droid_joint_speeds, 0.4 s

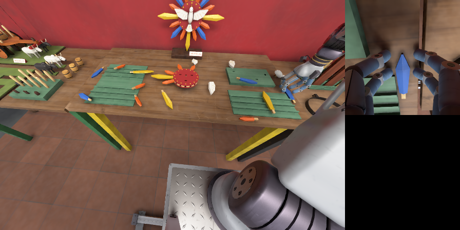R joints 36 46 77 0 57 56, 848 -393 858, 0 1 -100, -5 -100 -1, 37, tips 18 -26 147, 18 26 147, -18 27 147, -18 -26 147. Torso joints 339. Base. Camera 306 197 1299, 56 6 -83, 10 -100 0

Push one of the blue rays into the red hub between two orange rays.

[0.00, 0.00, 0.00, 0.00, -0.01, 0.00, 0.78, 0.000, 0.014, 0.000, 0.000, -0.012, 0.000, 0.000, -0.012, 0.000, 0.000, 0.012, -0.001, 0.000, 0.000, 0.000, 0.000]
